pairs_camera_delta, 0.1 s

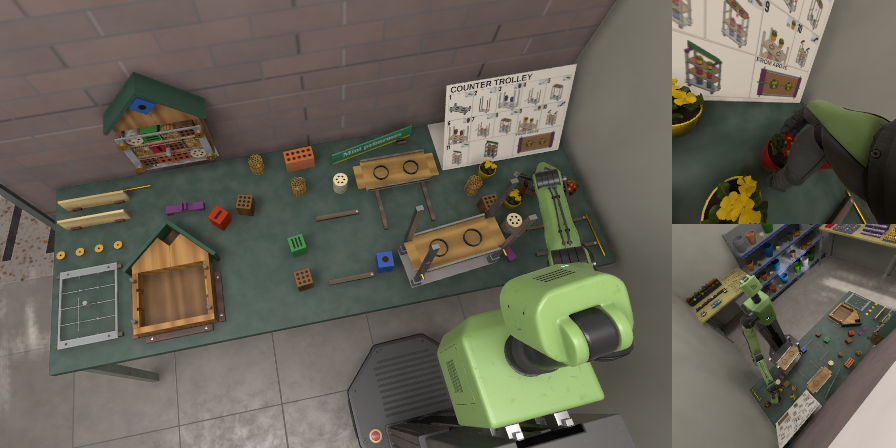R 645 -130 1494, 1 39 92, 56 -77 31, 70, tips 15 5 125, 24 89 125, 7 89 125, -10 40 66. Base. Camera 1381, -1 -38 -92

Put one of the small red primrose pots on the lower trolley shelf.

position x=+0 y=+2 z=+5 rotation rx=+0.0 ry=-0.5 rz=-0.2 grip=-1 thumb thumb_x=+0 thumb_y=+0 thumb_z=+0 index index_x=+0 index_y=+0 index_z=+0 middle middle_x=+0 middle_y=+0 middle_z=+0 ring ring_x=+0 ring_y=+0 ring_z=+1 | base forward=+0 left=+0 turn_left=+0.0
